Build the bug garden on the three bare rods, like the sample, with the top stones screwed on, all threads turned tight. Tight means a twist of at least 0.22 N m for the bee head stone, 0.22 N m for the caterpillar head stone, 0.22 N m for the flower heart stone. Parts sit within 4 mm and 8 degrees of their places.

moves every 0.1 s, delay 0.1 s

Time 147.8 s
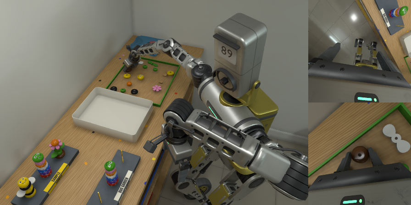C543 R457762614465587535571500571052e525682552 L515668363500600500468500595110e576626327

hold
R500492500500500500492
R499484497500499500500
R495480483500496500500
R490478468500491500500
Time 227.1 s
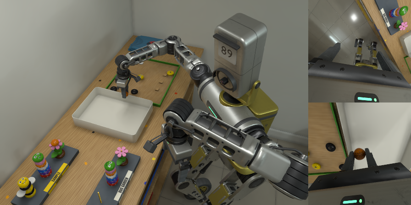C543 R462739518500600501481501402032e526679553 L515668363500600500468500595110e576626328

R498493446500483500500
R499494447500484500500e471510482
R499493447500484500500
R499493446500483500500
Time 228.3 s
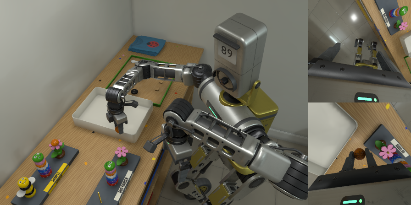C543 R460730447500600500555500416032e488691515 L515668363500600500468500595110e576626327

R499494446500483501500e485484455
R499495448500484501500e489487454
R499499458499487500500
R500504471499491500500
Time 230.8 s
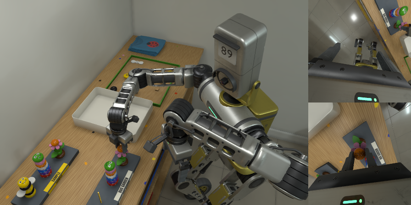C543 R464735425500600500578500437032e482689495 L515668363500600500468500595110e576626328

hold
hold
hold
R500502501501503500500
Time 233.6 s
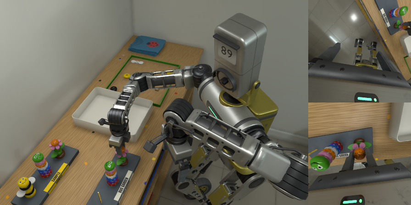C543 R464736425499600500538500593032e483694494 L515668363500600500468500595110e576626328

R501501500500555500500
R501501500500553500500
R501501500499548500500
R501501500499539500500
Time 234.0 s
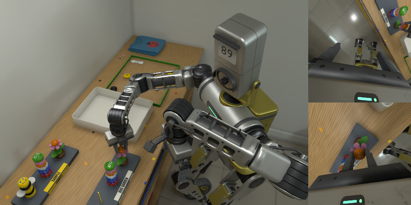C543 R464736425500600500593500537032e483695493 L515668363500600500468500595110e576626328

R501501500500523500500
hold
hold
hold
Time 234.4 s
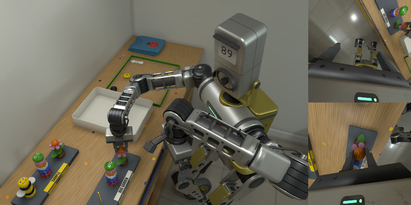C543 R464736425500600500600500509032e484697493 L515668363500600500468500595110e576626328

R500501500500500500510
hold
hold
hold
R500500500500495500500
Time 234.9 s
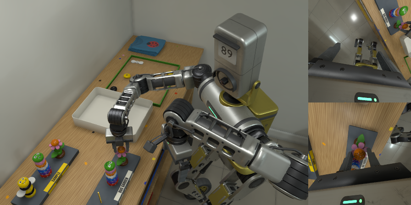C543 R464736425500600500600500509042e484697493 L515668363500600500468500595110e576626328

R500499500500488500500
R500499500500479500500
R500500500500469500500
R500500500500460500500
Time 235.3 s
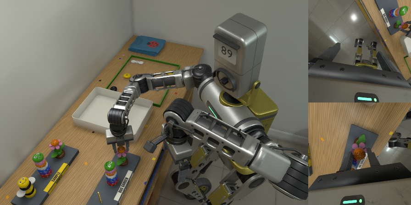C543 R464736425500600500596500527042e483696493 L515668363500600500468500595110e576626328

R500499500500452500500
R500499500500447500500
R500500500500445500500
R500500500500445500500
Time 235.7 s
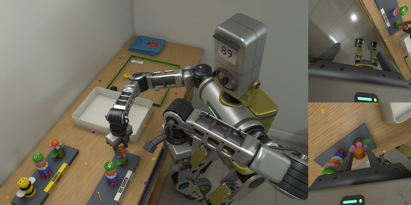C543 R464736425500600500557500582042e483694494 L515668363500600500468500595110e576626328

R500500500500445500500
R500500500500445500500
R500500500500446500500
R500500500500446500500
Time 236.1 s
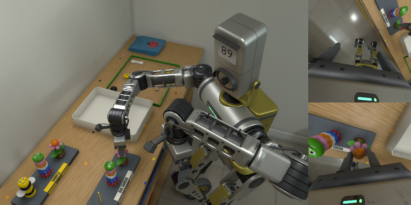C543 R464736425500600500477500597042e483692494 L515668363500600500468500595110e576626328

R500500500500445500500
R500500500500445500500
R500500500500445500500
R500500500500445500500
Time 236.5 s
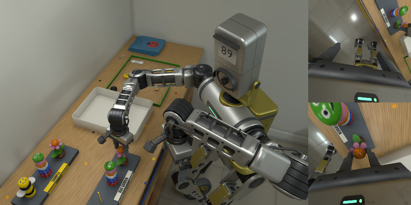C543 R465736425500600500413500549042e482690494 L515668363500600500468500595110e576626328

R500500500500445500500
R500500500500445499500
R500500500500445499500
R500500500500445500500
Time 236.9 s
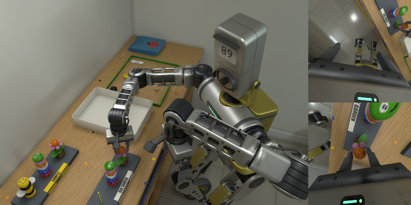C543 R465736425500600500405500469042e482688495 L515668363500600500468500595110e576626328

R500500500500445500500
R500500500500445500500
R500500500500446500500
R500500500500446500500
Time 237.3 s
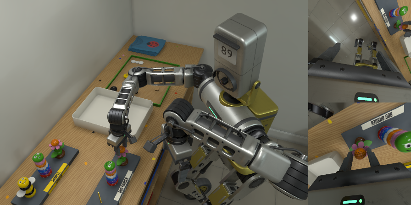C543 R464736425500600500459500409042e482687495 L515668363500600500468500595110e576626328

R500500500500445500500
R500500500500445500500
R500500500500445500500
R500500500500449500500
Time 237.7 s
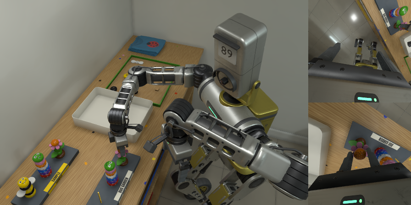C543 R465736425500600500539500408042e482686495 L515668363500600500468500595110e576626328

R500500500500455500500
R500500500500469500500
R500500500500486500500
hold
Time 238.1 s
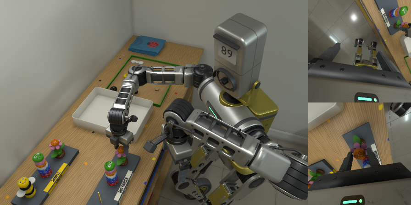C543 R464736425500600500587500450042e482685495 L515668363500600500468500595110e576626328

hold
R500500500500500500492
hold
R500500500500500500492
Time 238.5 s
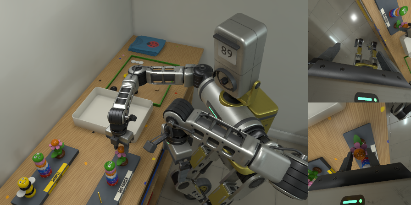C543 R464736425500600500588500453037e482685495 L515668363500600500468500595110e576626328

R500500500500500500492
hold
R500500500500500500492
R500500500500509500500
R500500500500523500500
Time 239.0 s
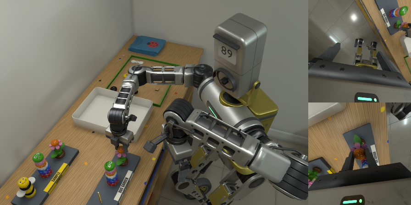C543 R464736425500600500588500452033e482685495 L515668363500600500468500595110e576626328

R500500500500537500500
R500500500500546500500
R500500500500551500500
R499500500500552500500
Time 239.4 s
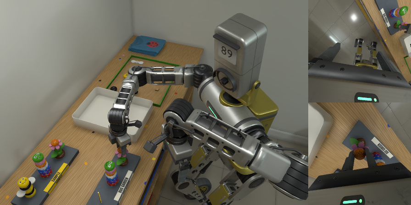C543 R465736425500600500547500412033e482686495 L515668363500600500468500595110e576626328

R499500501500552500500
R499500501500553500500
R499500501500553500500
R499500501500552500500
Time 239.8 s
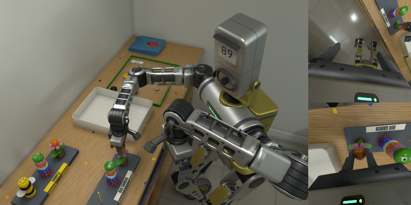C543 R465736425500600500470500405033e482687495 L515668363500600500468500595110e576626328

R499500502500552500500
R500500502500553500500
R500500502500553500500
R500500502500553500500
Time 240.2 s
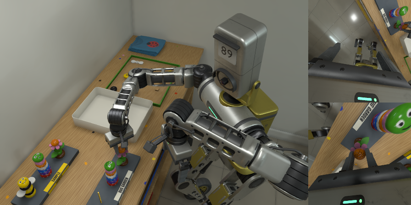C543 R464736425500600500411500454033e482688495 L515668363500600500468500595110e576626327

R500500502500553500500
R500500502501552500500
R501500503501552500500
R501500503501552500500e500500500
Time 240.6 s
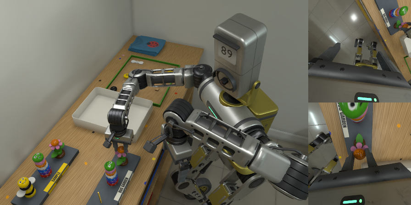C543 R464736425500600500405500531033e482690494 L515668363500600500468500595110e576626328

R501500502500552499500
R501500502500553499500
R502500502500553499500
R502500502500552499500
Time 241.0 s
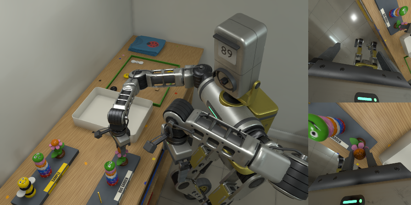C543 R464736425499600500456500590033e482691494 L515668363500600500468500595110e576626328

R502500502500552499500
R502500501500552499500
R502500501500552499500
R502500501500553499500
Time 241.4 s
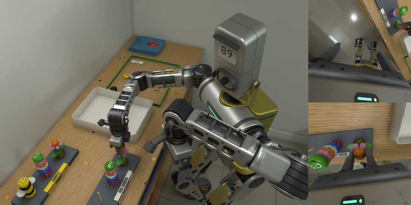C543 R464736425499600500532500595033e483693494 L515668363500600500468500595110e576626328

R502500501500553499500
R502500500500552500500
R501499500500548500500
R501499500500542500500
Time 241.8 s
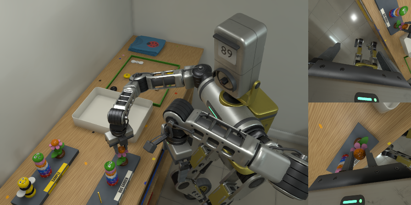C543 R464736425500600500590500544033e483695494 L515668363500600500468500595110e576626328

R501499500500530500500
R501499500500514500500
hold
hold
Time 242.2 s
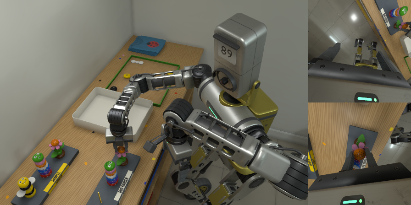C543 R464736425500600500600500509033e483696493 L515668363500600500468500595110e576626327

R501499500500500500510
hold
hold
hold
